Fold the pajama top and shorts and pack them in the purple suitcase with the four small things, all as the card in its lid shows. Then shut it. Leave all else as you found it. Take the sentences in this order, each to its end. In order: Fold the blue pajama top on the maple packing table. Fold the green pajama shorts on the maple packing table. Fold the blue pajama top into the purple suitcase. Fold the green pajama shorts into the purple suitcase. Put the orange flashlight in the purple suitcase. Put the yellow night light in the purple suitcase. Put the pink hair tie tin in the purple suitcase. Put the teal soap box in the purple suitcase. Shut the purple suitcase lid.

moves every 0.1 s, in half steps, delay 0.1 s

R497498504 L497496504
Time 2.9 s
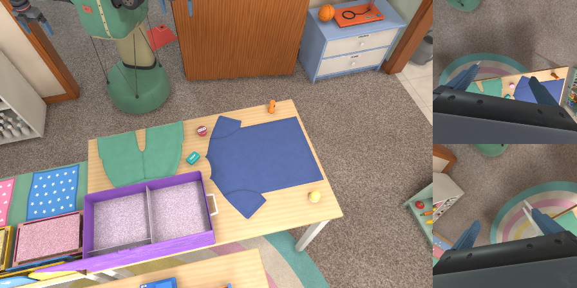C559 R281725547500600500598500479110e173689611 L448708547500600500598500479110e463673672

B501501500
B502504501
B504508502
B507511504
R502498500 L502500500 B509515505
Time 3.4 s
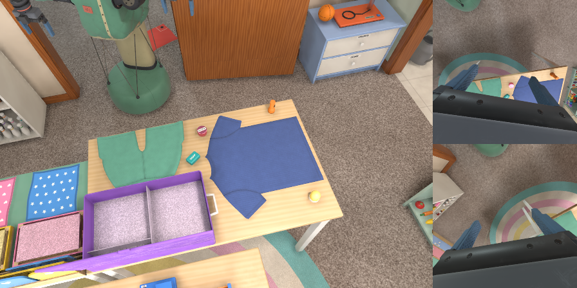C559 R284725546500600500598500480110e175689609 L450708546500600500598500480110e464673671

B511519506
B513523507
B515527508
B517530509
B518533510
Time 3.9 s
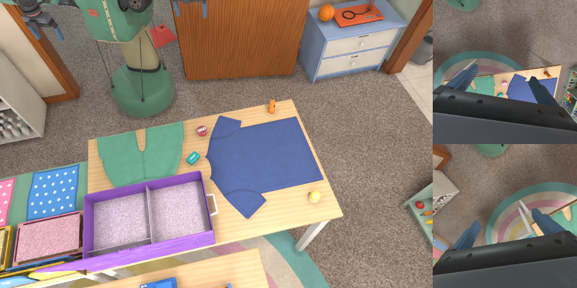C559 R299725536500600500598500482110e188689597 L465708541500600500598500482110e475673666

B520537511
B522540512
B524541513
B525544513
B526548514
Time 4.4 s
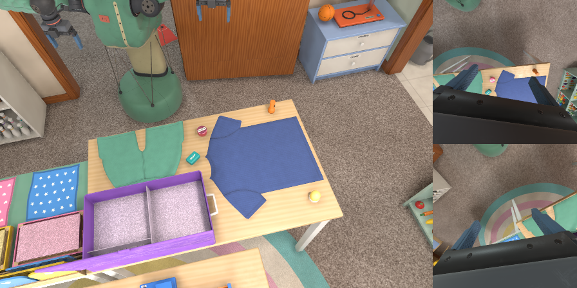C559 R325725520500600500599500487110e210689577 L491708532500600500599500487110e494673658

B528550515
B529551516
B530554517
B529553516
B531556517
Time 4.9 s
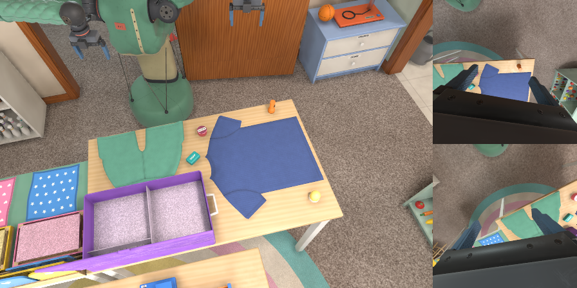C559 R361725500500600500600500493110e242689551 L526708523500600500600500493110e521673649

B531556517
B531556517
B532558517
B532558517
B532557517
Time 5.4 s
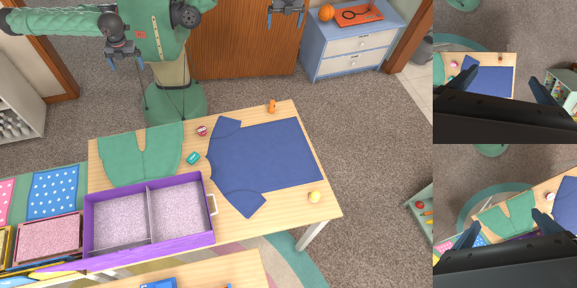C559 R401725482500600500600500499110e279689525 L564708515500600500600500499110e551673641

B532557518
B531556517
B530555516
B530554516
B529552516
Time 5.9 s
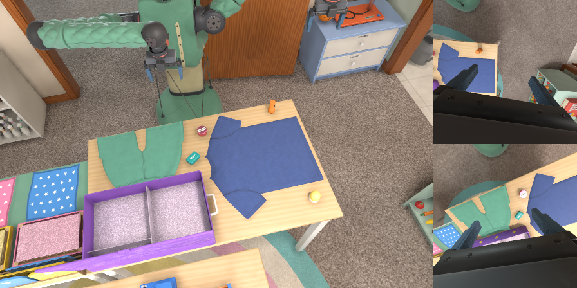C559 R442725466500600500600500505110e318689501 L603708509500600500600500505110e582673634

B528550516
B527548515
B526547514
B524543513
B523540512
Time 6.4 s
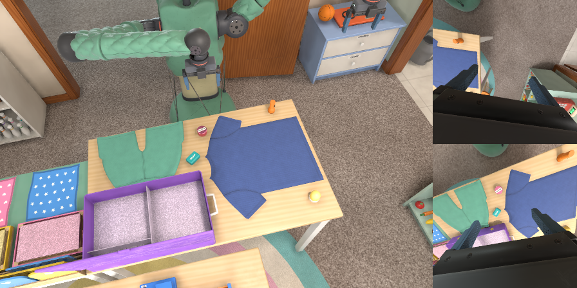C559 R479725454500600500599500511110e353689482 L637708506499600500599501511110e609673630

B521539511
B519535511
B518531510
B516529509
B514526507
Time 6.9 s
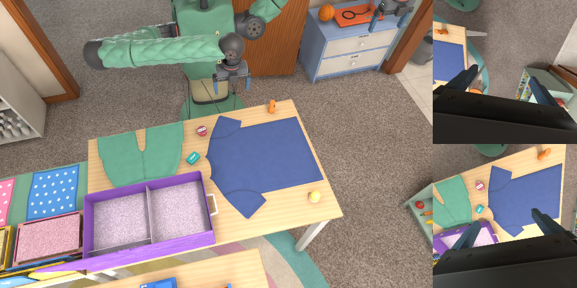C559 R506725447500600500599500515110e380689469 L662708506500600500599500515110e630673628

B513521506
B511518506
B508515505
B505510503
B503506502
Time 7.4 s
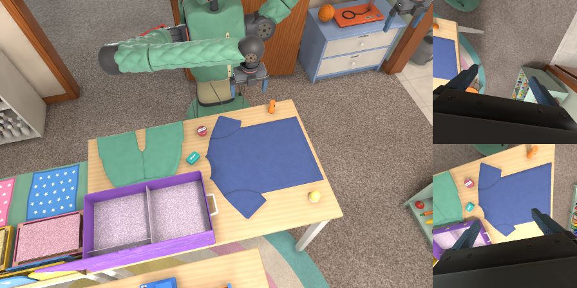C559 R521725443500600500598500517110e396689462 L675708506499600500598500517110e641672627

hold
hold
hold
hold
hold
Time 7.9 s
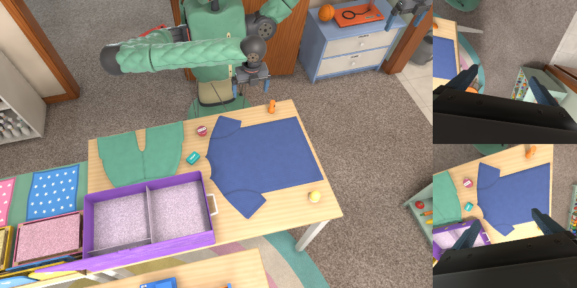C559 R522725443500600500598500518110e398689461 L676708506500600500598500518110e643672627

hold
hold
hold
hold
R497494501 L497492501
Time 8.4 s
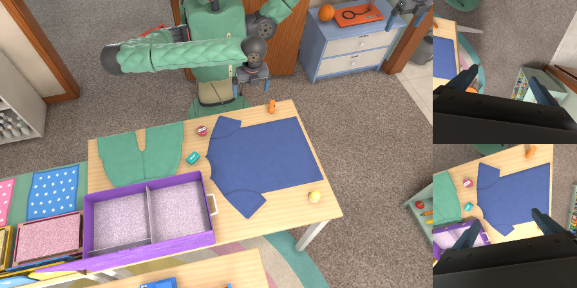C559 R522725443500600500598500518110e398689461 L676708506500600500598500518110e643673627

R499486502e510492494 L499486502e506488485
R498476503e510480494 L498476503e505478487
R498468503e510472494 L498466503e507468488
R496460502e510468494 L496460502e506464485
R496452502e510464494 L496452502e505460484
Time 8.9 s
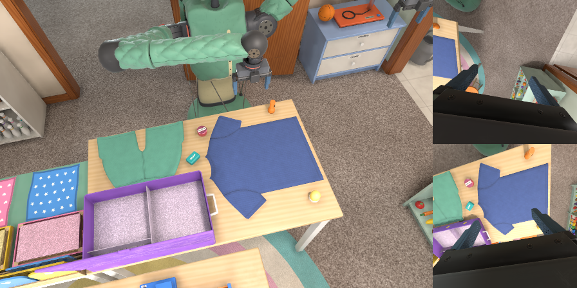C559 R522720443500600500598500518110e398685461 L676702506500600500598500518110e643668627

R497448501e512462495 L496446502e503458483
R497450501e512462495 L496448502e503458483
R496454502e510462494 L497454501e505458484
R496458502e510464494 L497458501e506460485
R499458502e510464494 L496458502e506460485
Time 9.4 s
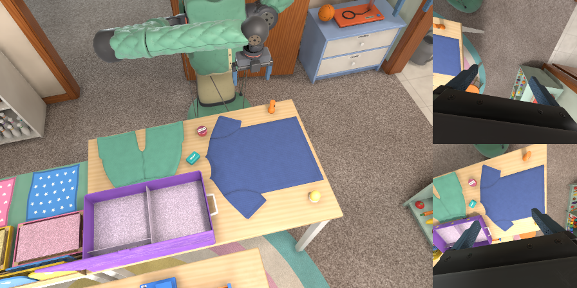C559 R522707443500600500598500518110e398673461 L676690506500600500598500518110e642657627

R499456502e510464494 L498456503e505460487
R496454502e510462494 L498452503e505458484
R496458502e510464494 L496456502e506460485
R496456502e510462494 L496454502e506458485
R496458502e510462494 L496456502e506458485
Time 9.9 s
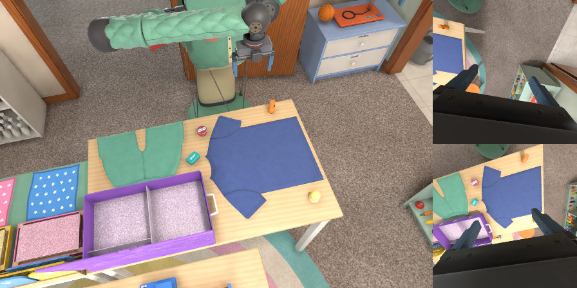C559 R522696443500600500598500518110e398662461 L676678506500600500598500518110e643645627

R496456502e510462494 L496456502e505458484
R498456503e510464494 L496456502e505460484
R498458503e511464493 L496456502e506460485
R496458502e511464493 L496456502e506460485
R497454501e510462494 L499454502e505458484
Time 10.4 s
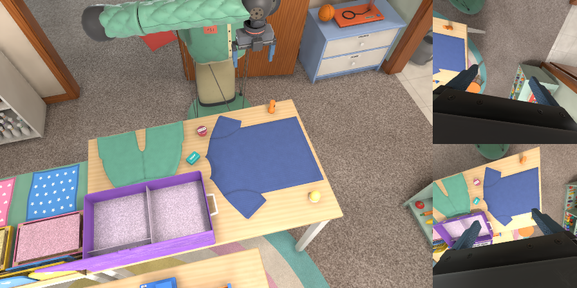C559 R522685443500600500598500518110e398651461 L676667506500600500598500518110e643634627

R497454501e512462495 L496452502e505458484
R496460502e510464494 L496458502e506460485
R496456502e510464494 L496456502e505458484
R496456502e513464494 L496456502e505458484
R496458502e511464493 L496456502e507460483
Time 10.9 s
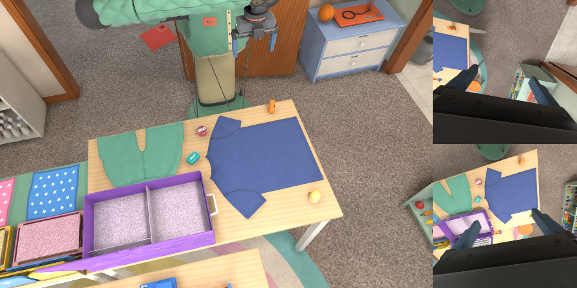C559 R522673443500600500598500518110e398639462 L676656506500600500598500518110e642623627

R496456502e513464494 L496456502e507460483
R498456503e512462495 L496456502e505458484
R498454503e512462495 L496454502e505458484
R496458502e511464493 L496456502e506460482
R496462502e511466493 L496460502e507462483
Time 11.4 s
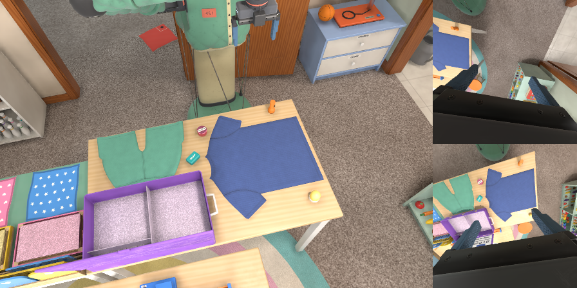C559 R522661443500600500598500518110e398628462 L676644506500600500598500518110e642611627

R496466502e511468493 L496466502e509462484
R496476502e510476492 L498474503e508470486
R497484501e511486493 L498482503e506482485
L496490502
hold
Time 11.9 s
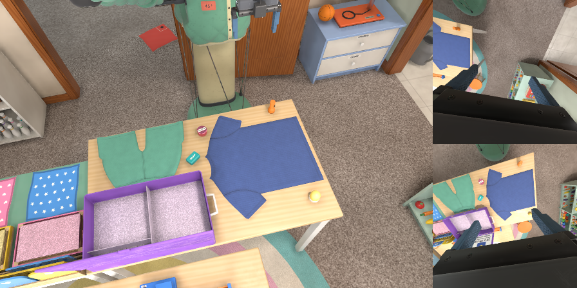C559 R522656443500600500598500518110e398619461 L676638506500600500598500518110e643603628

hold
hold
hold
E492510
E472536
E446568
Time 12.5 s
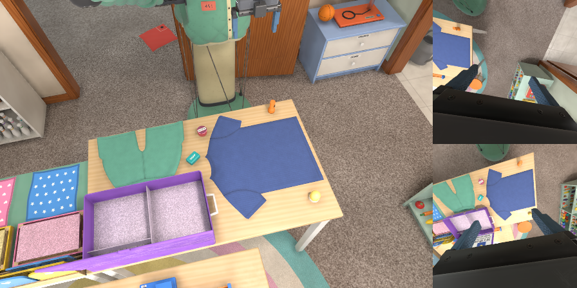C559 R522655443500600500598500518110e398619461 L676638506500600500598500518110e643603628

R496496503 E425594
E418602
E429590
E453559
hold
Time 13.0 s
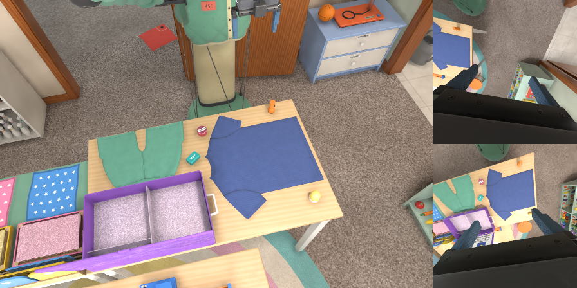C559 R522655443500600500598500518110e398619461 L676638506500600500598500518110e643603628

hold
hold
hold
hold
hold
R489514511500508500496 L476512496500508500496
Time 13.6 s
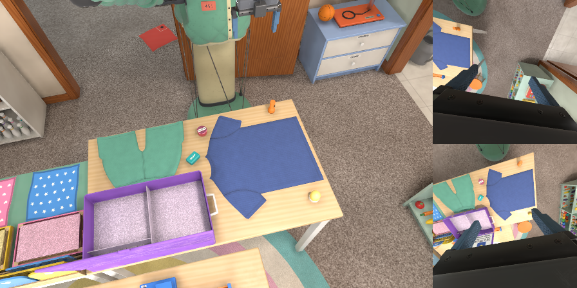C559 R522655443500600500598500518110e398619461 L676638506500600500598500518110e643603628

R480532518500518500492 L459530488500518500492
R478540522500522500500 L449538486500522500500
R478542522500520500496 L449540486500520500492e517512483
R478544524500520500500 L447542485500520500500e516512481
R478544524500520498497e486508501 L447542485500520500496e518514479
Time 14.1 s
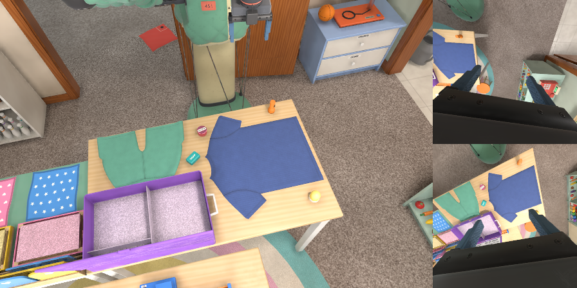C559 R518665448499600500600501502098e393621462 L666648502500600501600500502098e646606628

R476548524500520498500 L445546485498522500500e522516478
R476548524500520500496 L445546485498520500497e522514476
R476552526500520500500 L443550483500520502500e521514470
R476554524500522500496 L441554483500520502496
R476556524500522500500 L439556481500520500500
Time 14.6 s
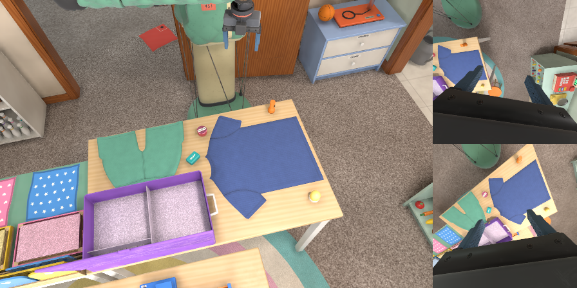C559 R512680454500600500598500482087e386623463 L651662498500600500598500482087e650609625

R478556524500520500496 L441556481500520500496
R476558526500520500500e490514495 L439558483500522500500
R476558526500520500496e490514495 L439560483498520500496e518508457
R476560526500520500500e491516493 L439562483498520500500e516506453
R476564524500520500496e493520491 L439566483500520502496e519508445
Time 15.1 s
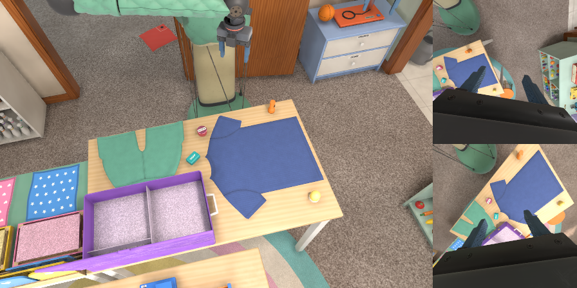C559 R507697460500600500593500463079e381626463 L635679492500600500593500463079e654613618

R476566522500520500500e495522490 L439568483500520502500e517508441
R478566522500520498497e497522490 L439568481500520500496
R478566524500520498500e497522490 L441568483498520500500
R478566524500520500496e501524486 L441570483498522500497
R480568522500520500500e505524484 L441572485500522502500
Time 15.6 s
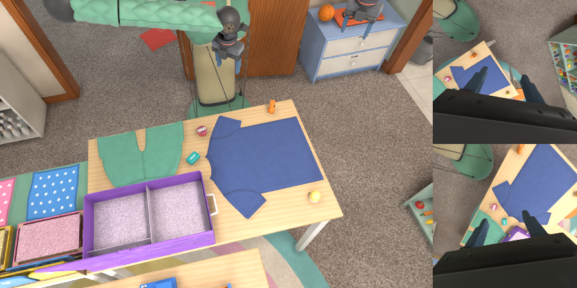C559 R501716466500600500584500445068e378630462 L619699487500600500584500446068e657614605

R480570520500520500496 L443576483500520502496
R480570520500520500500 L447578483498520500500
R482570521500520500496 L447578483498520500496
R482570519500520500500e510530481 L449578486500520502500
R483568517500520500496e511526483 L451578488500520502496
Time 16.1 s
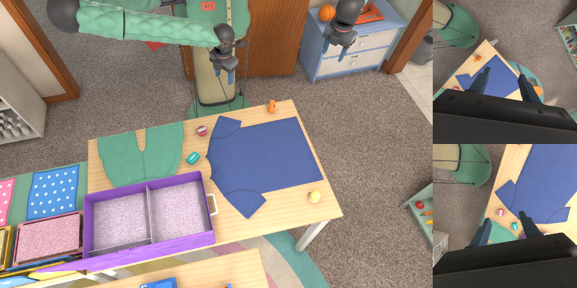C559 R497736471500600500572500430060e379637458 L605721482500600501572500430060e658615587

R484570519500522500500e512534479 L453580488498520500500
R485570517498522500496e512540477 L455580486498520500496
R485570515498520498500e514538479 L457582488500522500500
R487568513500520498497e514536481 L463580489498522500496
R489568513500520500500 L465580491498520500500
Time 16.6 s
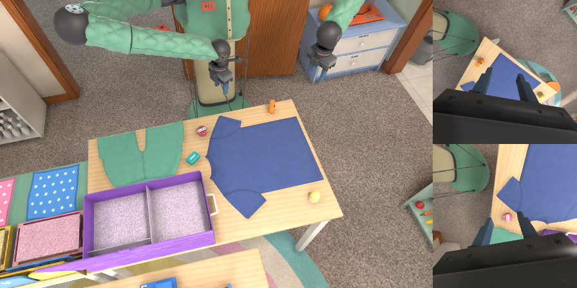C559 R493756475500600500557500418049e381645453 L593744478500600501556501417048e656617563

R489568513500520500496 L467580491500520502497
R491564509500520500500 L471576491500520502500e509562420
R489566509500520500496 L472578494498520500496e510570425
R493562509498520500500 L478576494498520500500
R491562509498522500496 L478576496498520500496
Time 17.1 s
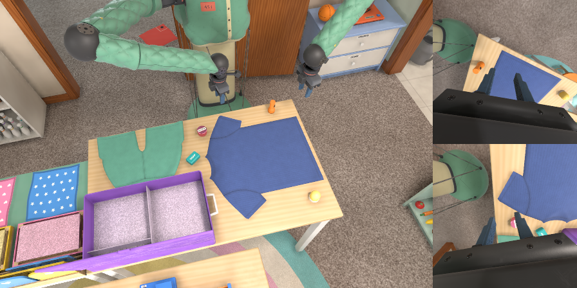C559 R491775477499600500539500408041e385656448 L585767475500600501539500408041e655628543

R491558507500520498500e511548485 L478574496498520500500
R494558505500520498497 L480572496500520500497
R496556504500518500500 L486568497500518500500
R496556506500516500500 L490570499498516500500
R496552506 L492566501498510500500
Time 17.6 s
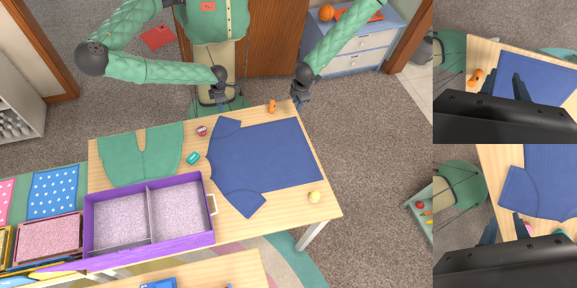C559 R490792479500600500522501402034e388670444 L581788473500600501522501402034e650638524

R498550504e499564494 L494564501
R498548502e488574497 L494560501
R496544502e490566499 L496552502
R498526504e498534498 L496530502
R500506502498502500500 L498510502
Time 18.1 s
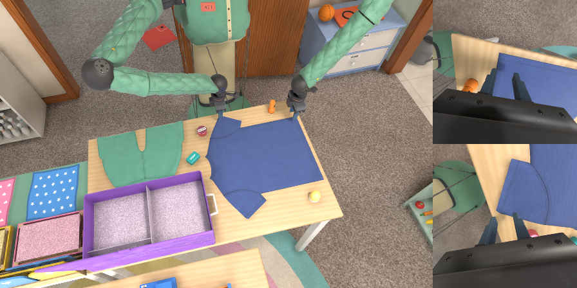C559 R489805479500600500519500402034e387686442 L580805473500600500519500402034e648649513

hold
hold
hold
hold
R496498502 L496494502
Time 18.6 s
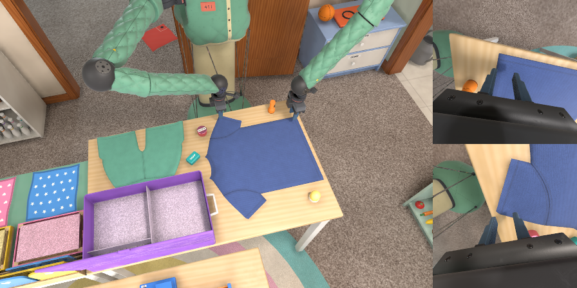C559 R489805479500600500518500402034e388687442 L580805473500600500519500402034e648651512

R496496502
hold
hold
hold
R500516500 L502514502
R500532500 L506530503
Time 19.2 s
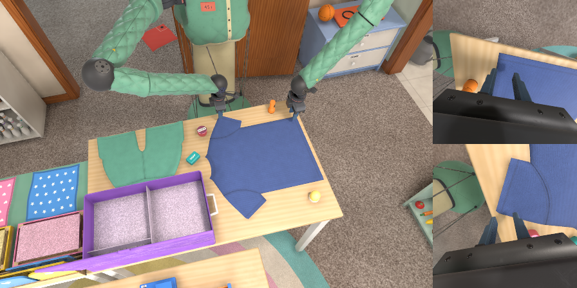C559 R489805479500600500518500402034e387687442 L580805473500600500519500402034e648650512

R500538498 L508538503
R500534498 L506534503
R500522500 L502520504
hold
L498496502
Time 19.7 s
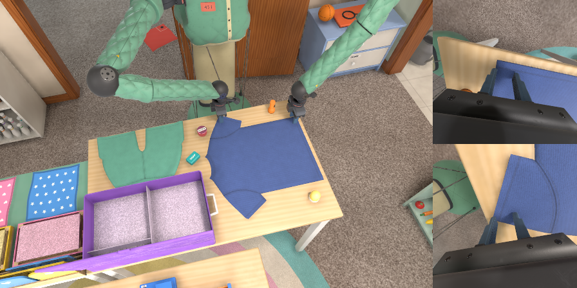C559 R490814478499600500518500402034e389694442 L582814473500600500519500402034e648657509

hold
hold
R498498502
R498500502 L500500502
R498506502e494518501 L500504502e487506483
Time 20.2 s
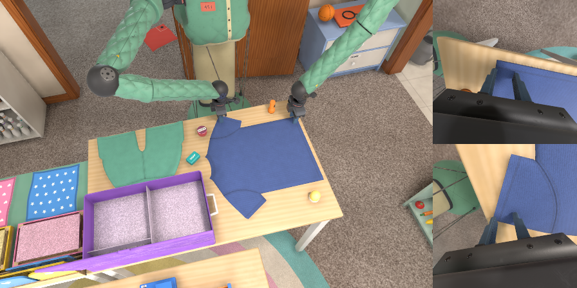C559 R490814478500600500518500402034e389694442 L582813473500600500519500402034e648657509

R500508502e488530505 L500508502e482502476
R498510502e486534505 L500510500500500500500e476500472
R498510502e490528505 L500510500e474500472
R500510502 L500510502e474500472
R500510502 L502508502e478502476
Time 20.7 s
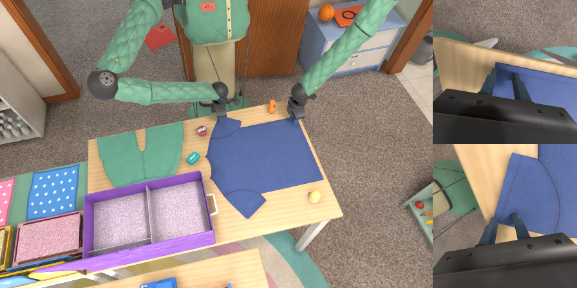C559 R490816479500600500519500402034e386700443 L582816473500600500519500402034e644656506

L502508502e484506481
hold
hold
R500508498500500500495 L502506500502500500495
R500506496500500500490 L502504498502500500490
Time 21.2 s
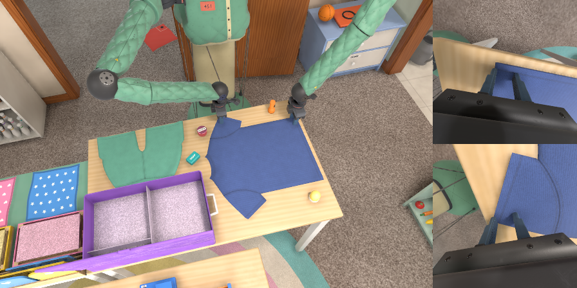C559 R490816478500600500519500402034e386700443 L582816473500600500519500402033e642654504

R501504494 L500504496
R500504496500500500494 L500504496500500500495
R501504494 L500504496
R499504494 L500504498
hold
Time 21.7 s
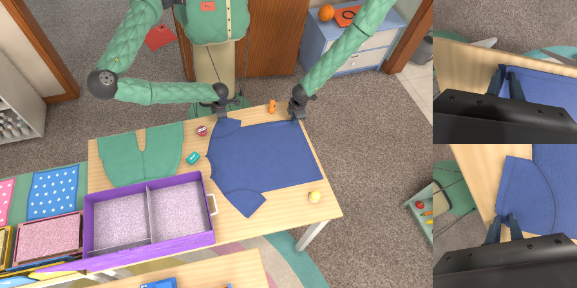C559 R490816477500600500519500402019e386700443 L582816472500600500519500402019e642654504

L500504500
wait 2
R498504498500500500495 L500504498500500500495
R500504496500500500491 L500504496500500500491
R501504494 L500504496
R499504494498500500492 L500504496500500500497
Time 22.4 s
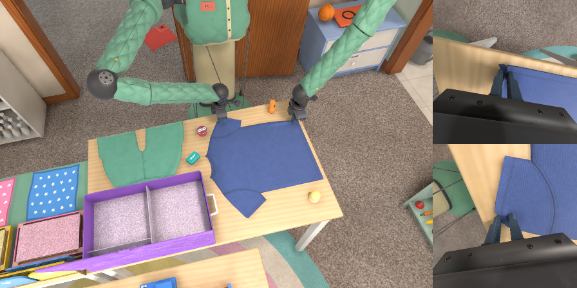C559 R490816476500600500519500402015e386700443 L583816471500600500519500402010e642654504

R499504494 L500504496
R498504496 L500504496
R498504496
hold
hold
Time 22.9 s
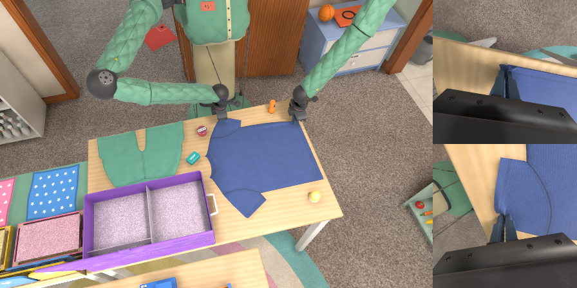C559 R491816475500600500519500402005e386700443 L583816470499600500519500402005e641654503

hold
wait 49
R496476496504500502500 L502492500e502508500
R497448492506500503500 L502482498e515508513
R499436488508500501495 L500476498e519508518
R501438486508500501500 L500474498e517508515
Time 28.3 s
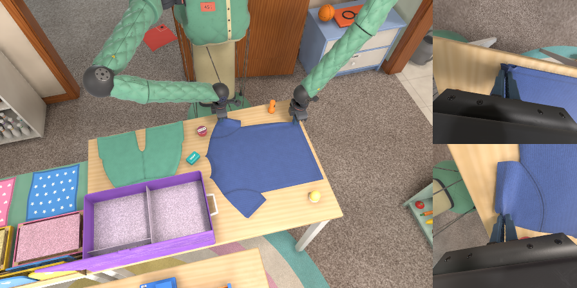C559 R490809473499600503519503402005e385695443 L583814469499600500519500402005e643654505

R504440476508500501500 L500476496e515512513
R505446468508500503500 L501480492e513514509
R505452462508500503500 L501482488e511516507
R508452453508500501500 L501480486e513516509
R508458451510500501500 L501484486e504512500
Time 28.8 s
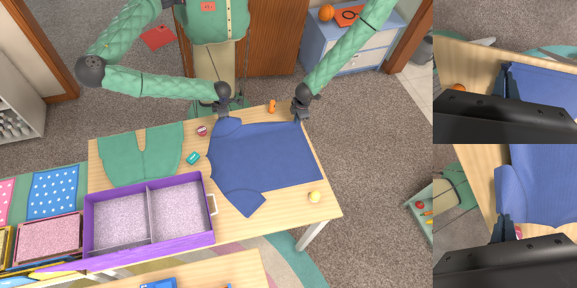C559 R492794465498599511519511402003e382684444 L584809466499600500519500402005e649655512

R509462447508500503500 L501484484e497504494
R509470445508500503500 L501486484e491502489
R511476441508500501500 L502488482e491504487
R511480439508500501500 L502490482e489506485
R511486437508500503500 L502492480e491508485
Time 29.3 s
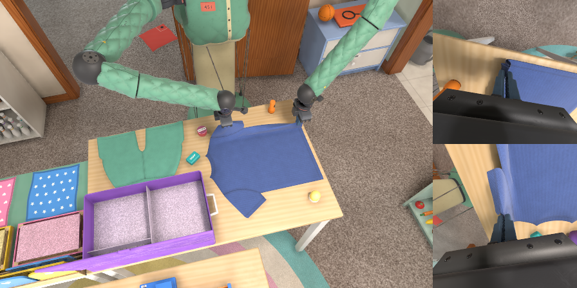C559 R495786449497598519519519404003e382680445 L585805461499600500519500402005e650654513

R511496437508500503500 L504494480e491512485
R511500437508500501500 L504496482e493512485
R511508437508500501500 L502498482
R509514439508500501500 L502500482
R509520443506500501500 L502504482
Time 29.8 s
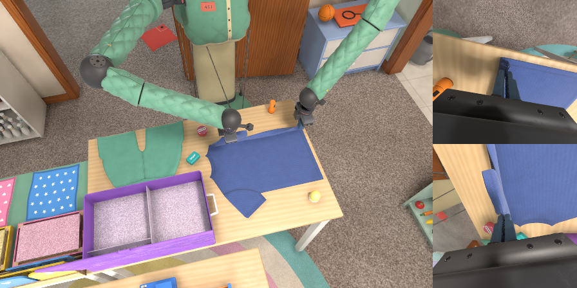C559 R499787429495596528518528406003e388684442 L586805455499600500519500402005e649654511

R508522449506500503500 L501506484500500498500
R505514470 L501502492
hold
hold
hold
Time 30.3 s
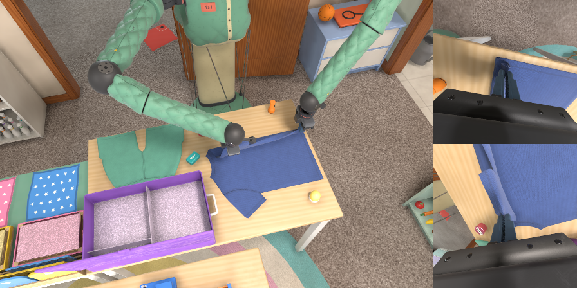C559 R500790422494595530518531407003e392688441 L587806452500600500519500402005e648655510

R498498502
hold
R498500500502500500500
R498500500
hold
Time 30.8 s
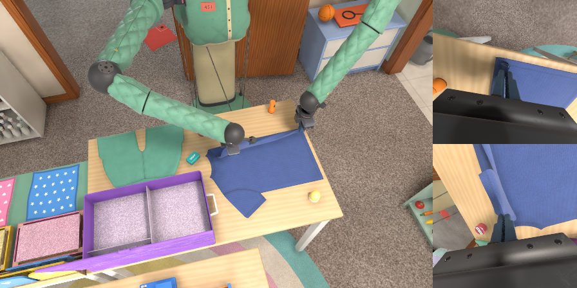C559 R500791422494595531518532407003e393688441 L587806452500600500519500402005e648655510

hold
R501512484504500500500 L498502496
R505530466506500501500 L501508488e482512474
R507542462508502501500 L501512486e475506468
R505546466508502501500 L501512488e473504468
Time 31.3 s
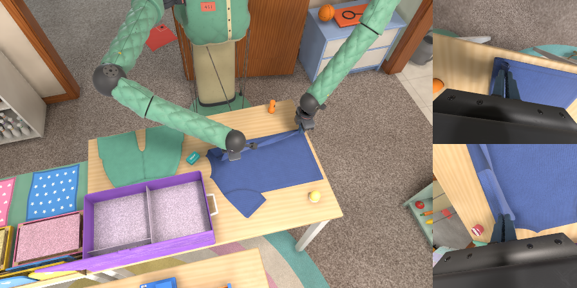C559 R501795417493594534518535408003e396691440 L587808451500600500519500402005e646655508

R502550474508500501500 L499514492e471504465
R501550484508498503500 L498514496e469504465
R501552490508500503500 L500514500e469504465
R500552496506500501510 L500512500500500500507e474510470
R498528496502500500509 L500506498e484512479
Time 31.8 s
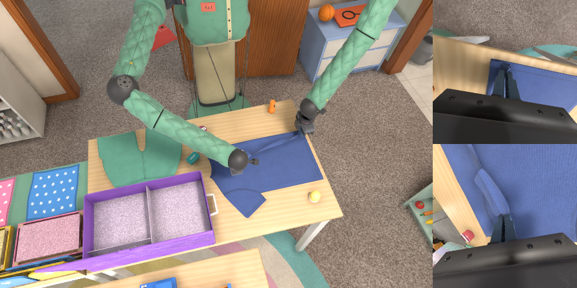C559 R503810411492590542517543411003e404702438 L587813449500600500519500402005e639653501

R499504494500500500521 L500498496500500500513e493514487
R501490490 L500494498e497514492
R501490490
hold
hold
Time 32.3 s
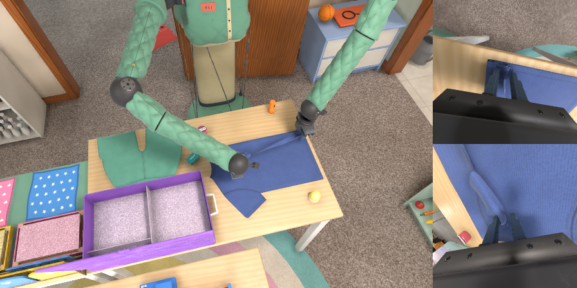C559 R503812408492590542517543411024e406705438 L588813448500600500519500402024e637652499

R498496500
hold
R498496502
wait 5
R498496504
hold
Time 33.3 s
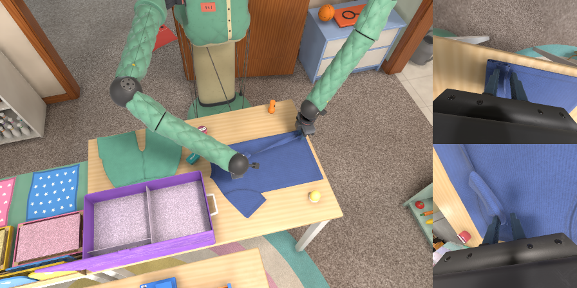C559 R503811408492590542517543411024e406705438 L588813448500600500519500402024e637652499

hold
hold
R504500494 L496492502e504516496
R511504485 L496488500e514522503
R516504481 L498484498e514518505
R516502479 L501482494e512518505
